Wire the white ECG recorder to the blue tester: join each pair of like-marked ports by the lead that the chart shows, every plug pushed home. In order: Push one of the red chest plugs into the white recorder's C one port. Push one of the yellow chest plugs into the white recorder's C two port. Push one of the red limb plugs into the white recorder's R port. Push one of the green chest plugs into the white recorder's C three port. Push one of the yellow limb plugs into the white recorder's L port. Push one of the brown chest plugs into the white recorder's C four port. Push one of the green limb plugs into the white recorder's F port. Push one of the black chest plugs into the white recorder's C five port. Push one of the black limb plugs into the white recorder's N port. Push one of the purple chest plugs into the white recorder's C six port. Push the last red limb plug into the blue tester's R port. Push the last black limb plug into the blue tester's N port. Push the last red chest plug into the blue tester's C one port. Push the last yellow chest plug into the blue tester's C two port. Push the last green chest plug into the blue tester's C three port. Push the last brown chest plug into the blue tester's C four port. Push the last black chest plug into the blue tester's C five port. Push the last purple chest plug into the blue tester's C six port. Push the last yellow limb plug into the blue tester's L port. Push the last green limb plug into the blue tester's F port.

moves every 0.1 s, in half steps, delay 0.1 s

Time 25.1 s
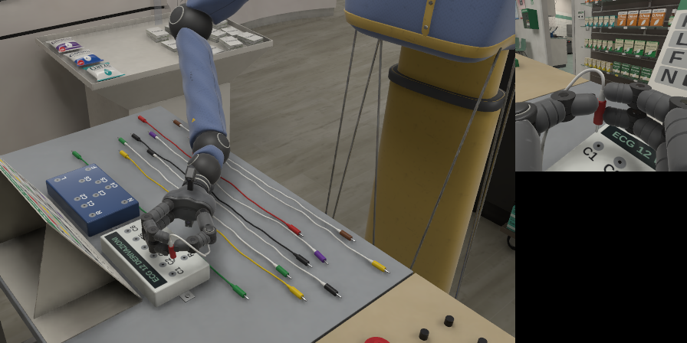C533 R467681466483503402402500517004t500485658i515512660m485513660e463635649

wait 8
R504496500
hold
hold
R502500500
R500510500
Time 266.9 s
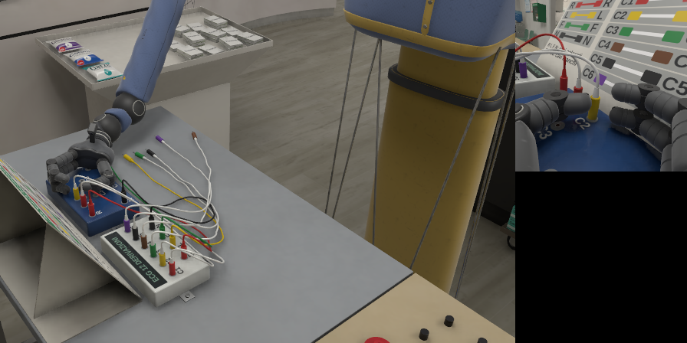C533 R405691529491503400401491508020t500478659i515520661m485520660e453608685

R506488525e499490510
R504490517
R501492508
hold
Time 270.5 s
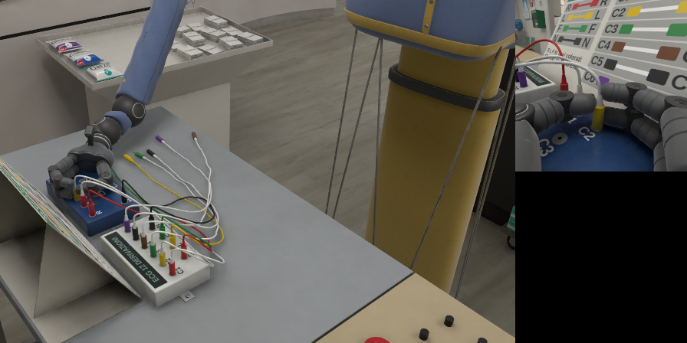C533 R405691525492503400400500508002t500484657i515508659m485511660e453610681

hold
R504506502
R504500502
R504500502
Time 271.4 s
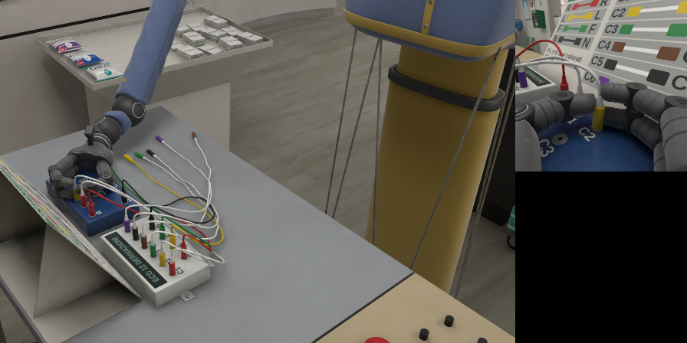C533 R405691525492503400400500508003t500484657i515508659m485511660e453610682

Rt500494501i500512501m500509500
R502500502t500493502i500513502m500509501
Rt500494501i500508501
Rt500498500i500503500m500502500
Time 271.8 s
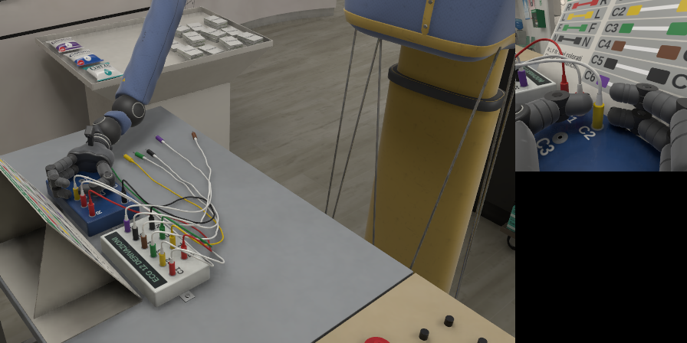C533 R405691525492504400400500508021t500477659i515521660m485520660e453610682

hold
R503496506t500501500i500499500
R504492517
R504490522
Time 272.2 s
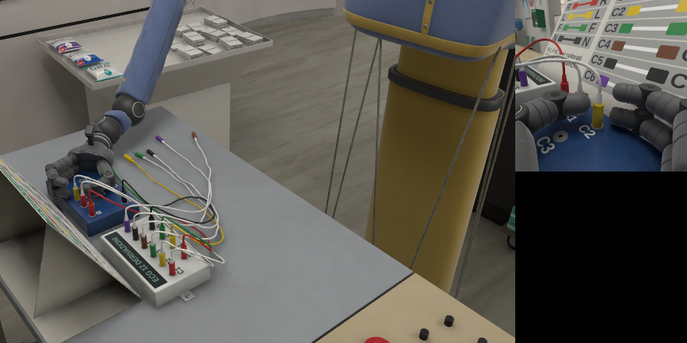C533 R405691526492504400400500508021t500477658i515521660m485521660e453609683

R504490524
R504490517
hold
hold
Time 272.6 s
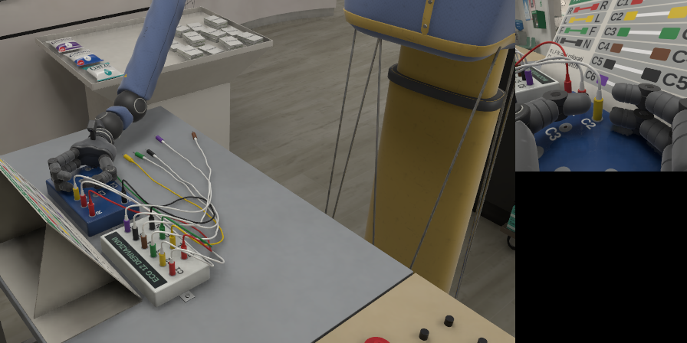C533 R406690530492503400400500508021t500477659i515521660m485521660e454608686

hold
R502496500
R504482504504500500500t500501500i500499500m500499500e489480505
R505460513512500499500t500505497i500496498m500496498
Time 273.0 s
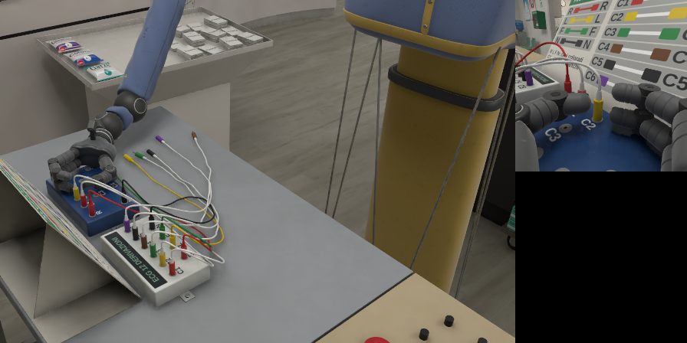C533 R406689530492504400400500508020t500478659i515520660m485521660e453606686

R502430520522500498500t500502499i500498500m500499500e477414552
R504406524532500497500t500506497i500495498m500495498e479388570
R507396531540494498500t500500501i500500501m500500501
R510404539546484499500t500504499i500497499m500497499
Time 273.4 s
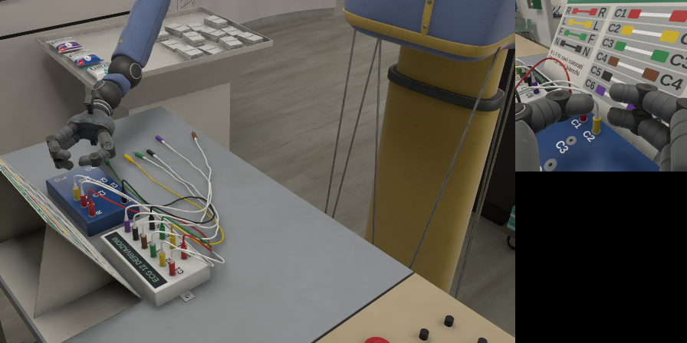C533 R406673535492524403400500508012t500482656i515517659m485517659e448584700

R514424546550476499500t500498502i500502501m500502501
R516454546552468503500m500501501
R518478546552460505500t500497502i500502501
R520488546552456505500m500501501
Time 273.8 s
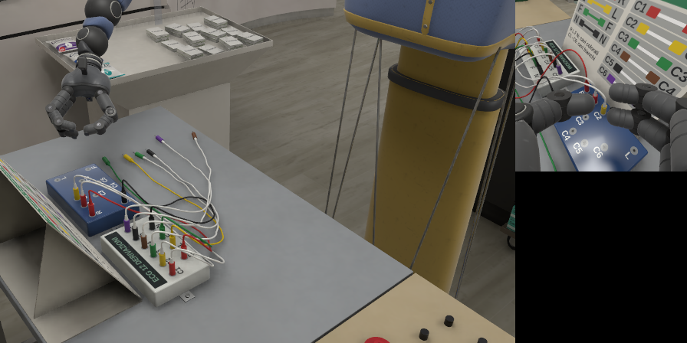C533 R409664543506553415400498491014t500481658i515518659m485518659e446567705

R522490546553456509500
R525490549555454515500
R529492553556452522500
R532500563558450526500
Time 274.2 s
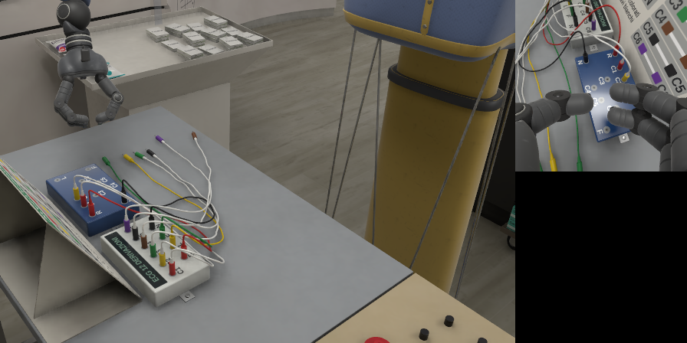C533 R414663557522583449410498457016t500480659i515518660m485518660e440561696

R541514576557450532500
R547530591551454533500e480486458
R552548606543462530500e491486485
R550560607533472527500
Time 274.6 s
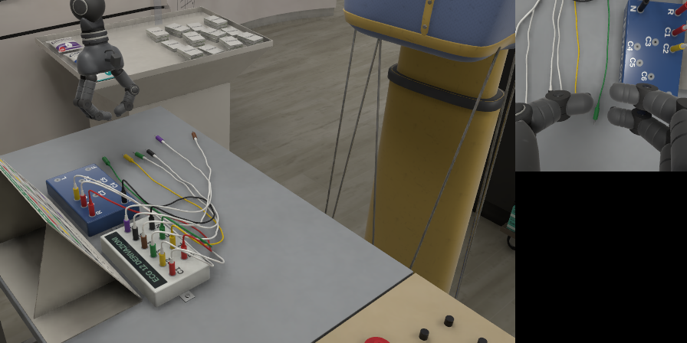C533 R423670576512598486428498431016t500480659i515518660m485518660e437558690

R548570601526478523500
R539570576519484516500
R522564538511492509500
R509546511
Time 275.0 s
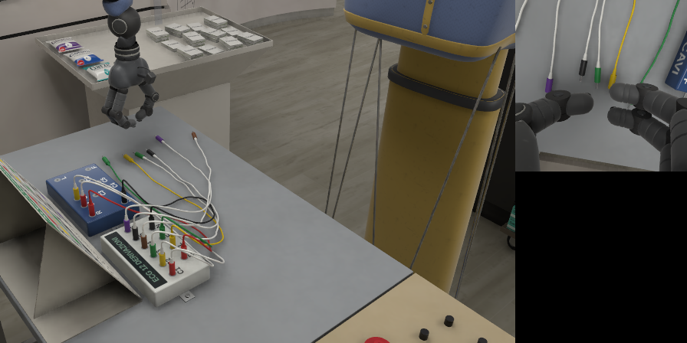C533 R430685592500600499437500423016t500480659i515518660m485518660e438561692

R504522500
hold
hold
hold
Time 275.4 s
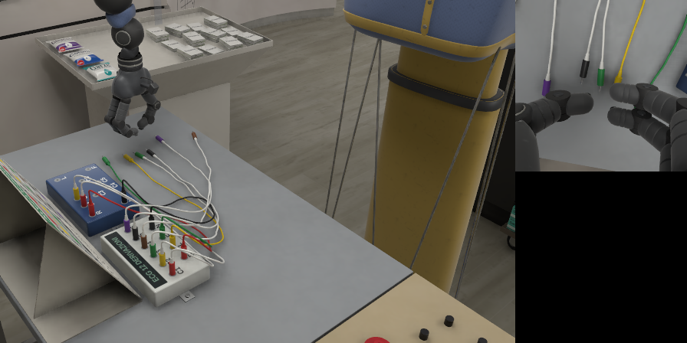C533 R430688592500600500437500422016t500480659i515518660m485518660e438562692

hold
R515518487
R530540477
R543560468
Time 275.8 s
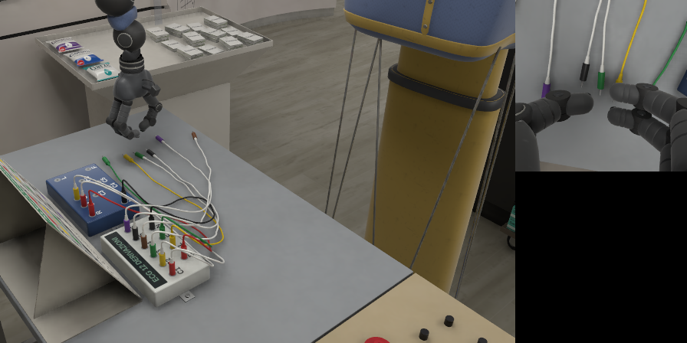C533 R433692590500600500437500423016t500480659i515518660m485518660e438565689

R546566464e492538459
R537562473e495534465
R519552486e500528480
R500536504e502514498
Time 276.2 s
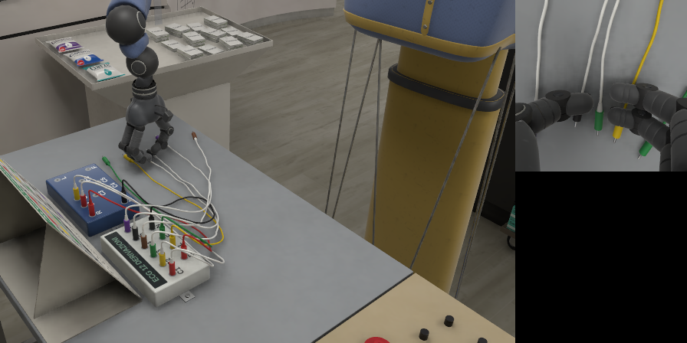C533 R440706585500600501437501423016t500480659i515518660m485518660e436573681

R482516516
R473506526
R473506528
R482506518t500498502
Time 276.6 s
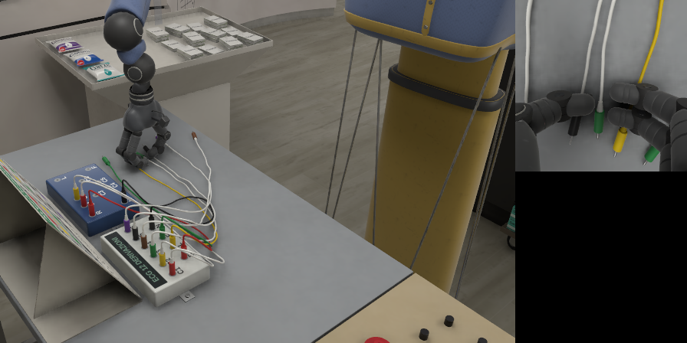C533 R435708588500600501437501423014t500482656i515518660m485518660e437572683

Rt500497503
Rt500496504
hold
Rt500495505
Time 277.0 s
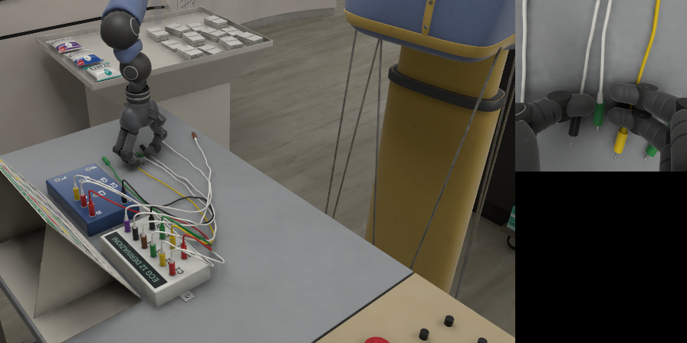C533 R434708589500600501437501423014t500482656i515518660m485518660e437572684

Rt500500503i500496500m500496500
Rt500502502m500495500
Rt500502502i500495500m500495500
R502504504t500502502i500495500m500495500
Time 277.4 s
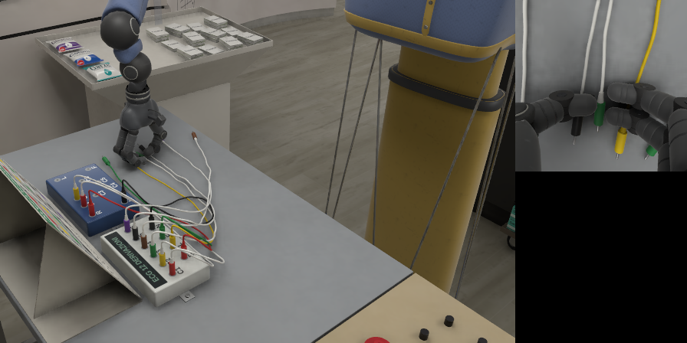C533 R434708589500600501437501423007t500485656i515515660m485515660e437572684

Rt500498502i500495500m500495500
Rt500496502i500495500m500500499
Ri500495500m500501500
Ri500495500
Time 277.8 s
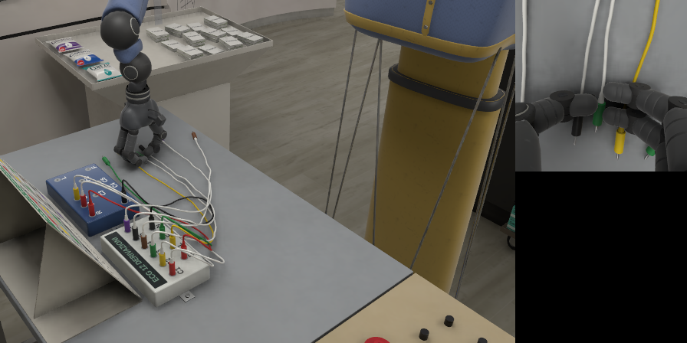C533 R434708589500600501437501423005t500484656i515510660m485513660e437572684

Rt500498502i500499500m500500501
Rt500502501i500498499m500497499
R504500504
R504484504
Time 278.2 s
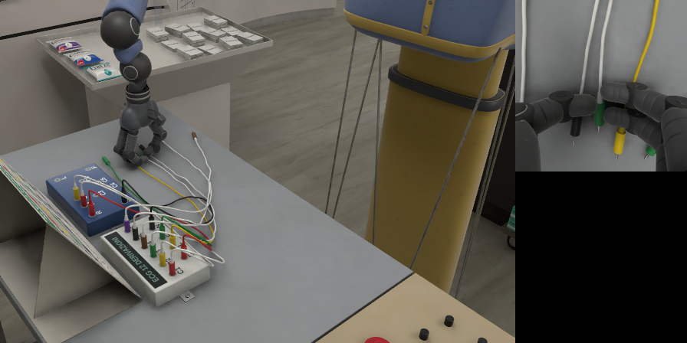C533 R434708589500600500437500423004t500485656i515508660m485513660e437572684

R504464502m500497499
R506432497t500502500i500498499m500497499
R507408489498502498500i500497499m500497499
R499394466491508489500t500503499m500496499
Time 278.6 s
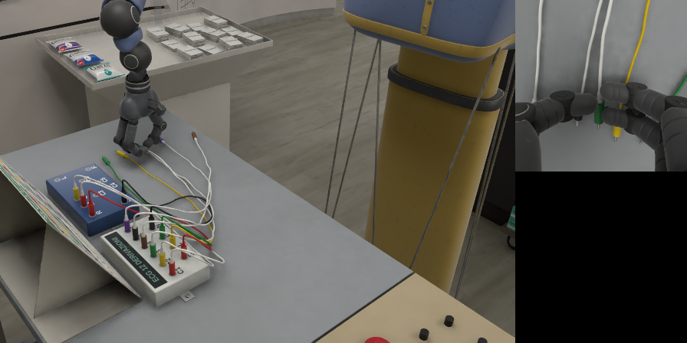C533 R434696588500600499436500423003t500485658i515508660m485512660e437567687

R488394443482518478500t500504498i500496498m500496498e498460516
R470408417469528467500t500505498m500495498
R458424397458534460500i500496498
R454442393450540459500t500506497i500495497
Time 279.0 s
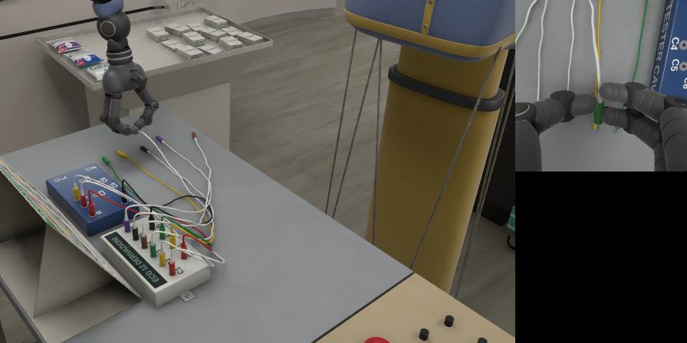C533 R430679575516597482426500433002t500485658i515507660m485511660e437561690

R456452395445544462500m500494497
R463466402443546468500t500507496i500494497
R469476407440546474500
R474484415440546480500
